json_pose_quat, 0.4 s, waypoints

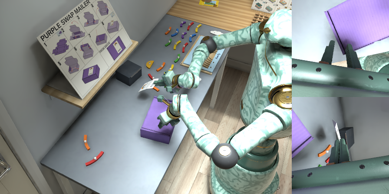R 595 -61 165, 82 -29 -50, 47 -17 87, 0. L 531 186 143, 33 -14 -93, -71 -69 -14, 28. Base. Camera 480 1032 1272, 10 -66 -74, -99 -15 -1
{"right": {"position": [0.595, -0.061, 0.165], "rotation": [0.409, 0.708, 0.497, 0.290], "gripper": 0.000}, "left": {"position": [0.531, 0.186, 0.143], "rotation": [0.002, -0.902, 0.392, -0.180], "gripper": 0.028}, "base": [0.000, 0.000, 0.000]}

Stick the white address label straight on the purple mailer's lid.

{"right": {"position": [0.534, 0.063, 0.163], "rotation": [0.386, 0.666, 0.552, 0.321]}, "left": {"position": [0.559, 0.190, 0.139], "rotation": [0.002, -0.808, 0.580, -0.102]}}
